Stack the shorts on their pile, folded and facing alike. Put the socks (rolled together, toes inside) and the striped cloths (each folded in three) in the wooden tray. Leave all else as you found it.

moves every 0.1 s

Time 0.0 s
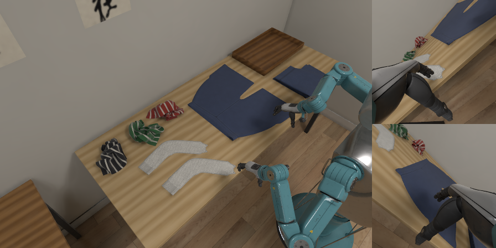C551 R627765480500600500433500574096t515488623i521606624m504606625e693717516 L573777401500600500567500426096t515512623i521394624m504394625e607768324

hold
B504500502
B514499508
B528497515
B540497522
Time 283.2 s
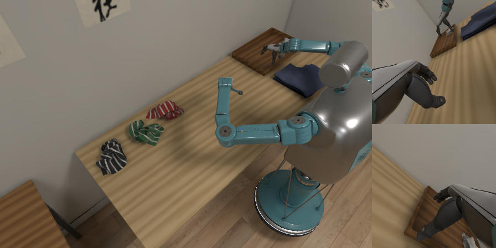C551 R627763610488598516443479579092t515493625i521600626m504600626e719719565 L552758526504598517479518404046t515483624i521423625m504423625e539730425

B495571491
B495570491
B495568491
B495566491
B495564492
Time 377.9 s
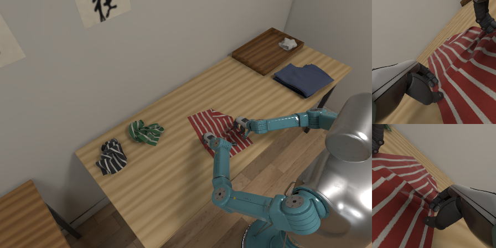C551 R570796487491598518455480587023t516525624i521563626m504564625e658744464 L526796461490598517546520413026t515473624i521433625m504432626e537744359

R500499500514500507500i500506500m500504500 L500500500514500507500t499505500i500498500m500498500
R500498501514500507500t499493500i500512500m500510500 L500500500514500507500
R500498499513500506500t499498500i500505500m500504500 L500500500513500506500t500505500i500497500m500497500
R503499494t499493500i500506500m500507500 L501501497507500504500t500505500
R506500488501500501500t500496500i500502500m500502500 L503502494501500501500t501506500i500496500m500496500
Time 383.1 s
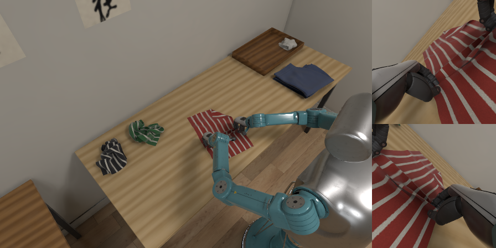C551 R571798485500600500450500586000t517544621i521559624m504558623e657743464 L527797459500600500550500414001t516458621i520443624m504441624e538741365

R500502501i499492497
R499502501i499491497m500496499 Lt501490496m500503499
R499502501t500510496 L499502501i500508497m500504499
Lt501489496
R500502501
Li500508497
Re499497502 L500502501i500509497
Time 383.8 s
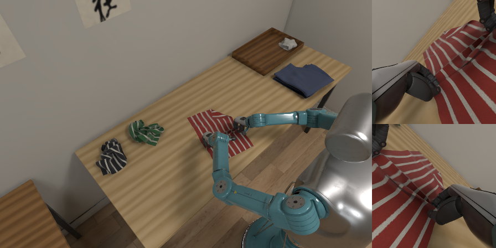C551 R571798486500600500450500586000t517543621i521559624m504557624e657743464 L527797460500600500550500414000t517458622i521443624m504442624e538741365

R499502502
L499502501i499509497
L499502501t500488496m501504499
R500502501
hold
Lt501487495i499510496m500504498
hold
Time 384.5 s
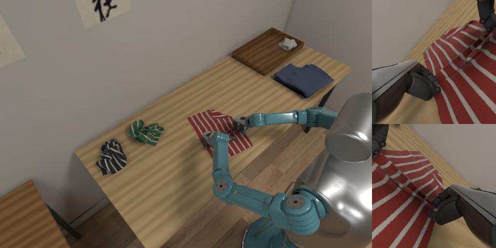C551 R571798486500600500450500586000t517543621i521559624m504557624e657742465 L526797460500600500550500414000t517458622i521443624m504442624e538740366

Lm500505498
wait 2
R500498501 L500499500
R500494500 L500496500
R500492500 L500493500
R499490500i500491497 L500490500
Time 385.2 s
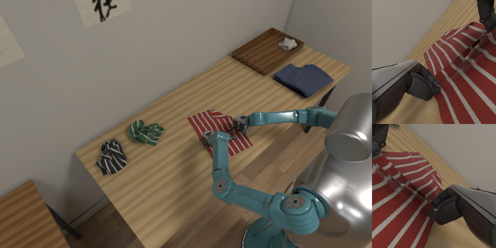C551 R571795486500600500450500586000t517543621i521559624m504557624e657742466 L526795460500600500550500414000t516458622i520443624m504443624e537740366

R499487502 L499487501
R499484503 L498484503e495490503
R499482503 L498482504e494489504
R499482502t500511496i499491497m500496499 L499482503
R498482503 L499482502
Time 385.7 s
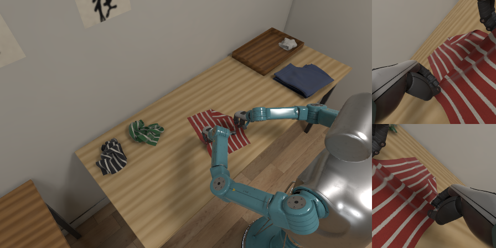C551 R570787487500600500450500586000t517543622i521558624m504558624e656739468 L526786461500600500551500414000t516458622i520443624m504443624e535736367

R498483503 L499483502
R499490501i500490496m501495498 L499490502
Rt501512495
L500500500
R500500500
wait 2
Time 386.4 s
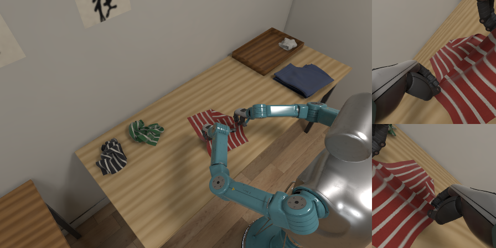C551 R570783488500600500450500586000t517543622i521558624m505557625e656737468 L525783462500600500551500414000t516458622i520443624m504443624e534734367

hold
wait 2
R497489504502500501500 L497489504501500501500
R493478507503499502500 L493479507503499502500
R491473509504499502500 L491473508504499502500
R490474509504499502500 L491474507504499502500
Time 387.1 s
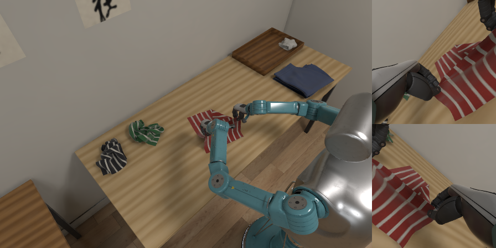C551 R567774491498600505449495586000t517543622i521558624m505557625e654735470 L523774464497600504551505414000t516458622i520443624m504443624e533732368

R490474509504499502500e494487505 L492474508504499503500
R491474509504499502500e495486506 L492474508504498503500
R492475509504499502500 L492474508504498502500
R491474509504498503500 L491474508505499502500
R489470508505498503500 L491471505505498503500
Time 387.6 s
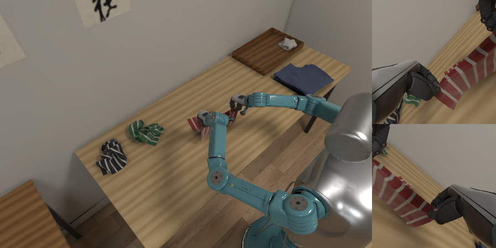C551 R561760496493599512447486584000t517543622i521558625m505558625e651728472 L518760469492599512553514416000t516458622i520443624m504443624e531727370

R488467506505497503500 L491467502505497504500
R488465506505497504500 L492464501505497504500
R488465506505496504500 L492465501505497503500e493485500
R488465506505496503500 L491465501505496503500
R488465506505496503500 L491465501504496504500
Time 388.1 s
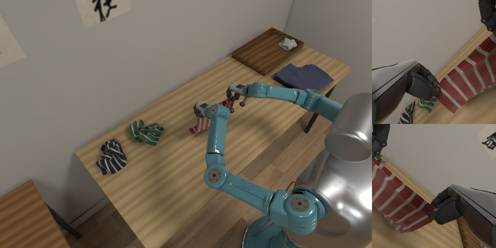C551 R555742499486597520443475578000t517543622i521558625m505558625e647721473 L513742470485597520557525422000t516458622i520443624m504443624e528720370

R488465506505497504500 L492465501504496504500
R489465506505497504500e494482503 L493465501505497503500
R491469502504497503500 L495469498504497503500
R494473498504497503500 L496473494503497503500
R495475496503497503500 L498475493503498503500
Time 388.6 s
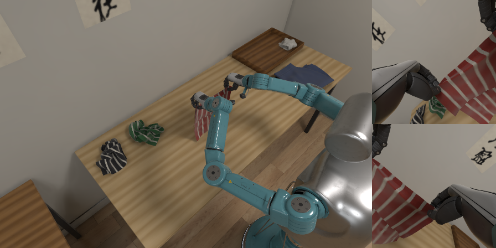C551 R550726501479594527441466573000t517543622i521559625m505558625e644713474 L510725468478594526560534427000t516458622i520443624m504443624e527715370

R496475497503498503500 L499476493504498503500
R496475496503498503500 L498476493503498503500
R496476496504497503500 L498475493503497502500e496489498
R496475496504497502500 L499474493503497502500e496489497
R496477497503498502500 L499477493503498502500e496490497
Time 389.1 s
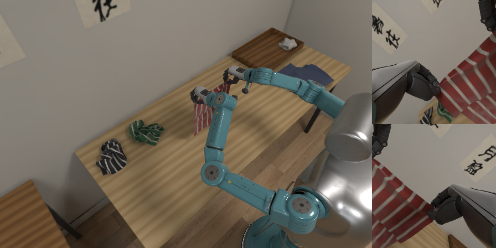C551 R547712499473591531439459568000t517543622i521559625m505558625e643708474 L509712465473591530561541432000t516458622i520443624m504444624e524710368

R497485498 L499486496502499502500
L499495499
hold
hold
hold
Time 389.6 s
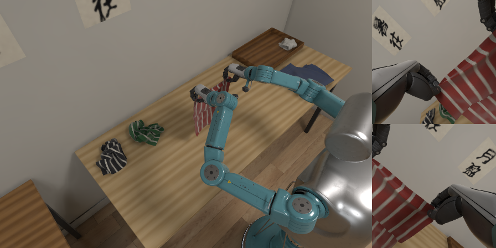C551 R547710499472591532439458567000t517543622i521559625m505558625e642707474 L509709464471591531561542433000t516458622i520443624m504444624e524708368

hold
hold
hold
hold
hold
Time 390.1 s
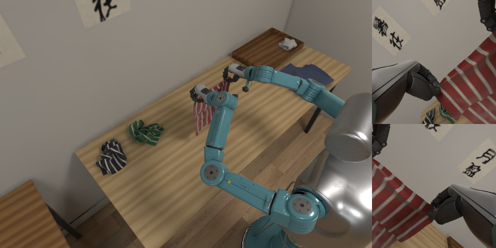C551 R547710499472591532439458567000t517543622i521559625m505558625e642707474 L509709464471591531561542433000t516458622i520443624m504444624e524708368

hold
hold
hold
hold
hold
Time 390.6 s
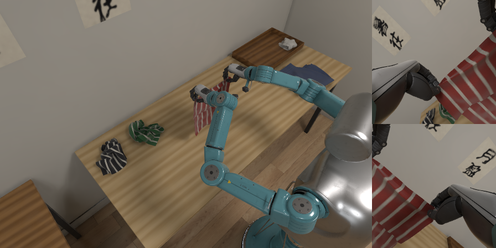C551 R547710499472591532439458567000t517543622i521559625m505558625e642707474 L509709464471591531561542433000t516458622i520443624m504444624e524708368

hold
hold
hold
hold
hold
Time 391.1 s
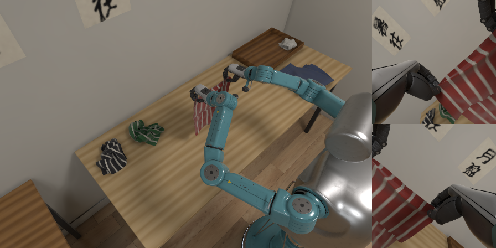C551 R547710499472591532439458567000t517543622i521559625m505558625e642707474 L509709464471591531561542433000t516458622i520443624m504444624e524708368

hold
hold
hold
hold
hold
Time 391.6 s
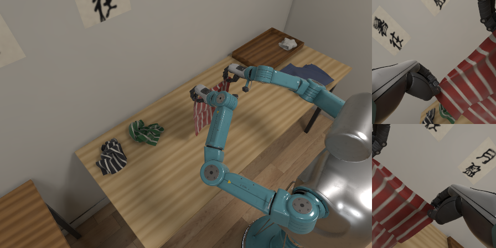C551 R547710499472591532439458567000t517543622i521559625m505558625e642707474 L509709464471591531561542433000t516458622i520443624m504444624e524708368

hold
hold
hold
hold
hold
